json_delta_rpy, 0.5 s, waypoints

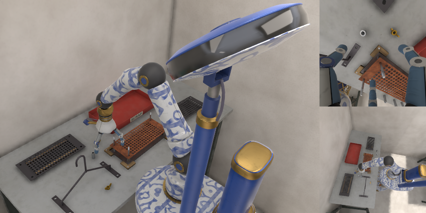R 494 26 91, 0 0 -100, 16 -99 0, 131, tips 0 -74 147, 64 37 147, -63 36 147. Base. Camera -325 688 1130, 49 -62 -61, -75 -66 7

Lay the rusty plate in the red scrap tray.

{"arm": {"position": {"x": -55.0, "y": -104.2, "z": 8.5}, "rotation": {"roll": 0.1, "pitch": 0.2, "yaw": -8.5}, "grip": 1.00, "thumb": {"thumb_x": 0.0, "thumb_y": -22.4, "thumb_z": -9.5}, "index": {"index_x": 19.9, "index_y": 11.2, "index_z": -9.3}, "middle": {"middle_x": -19.3, "middle_y": 11.2, "middle_z": -9.3}}, "base": {"forward": 0.2, "left": 0.0, "turn_left": 0.0}}
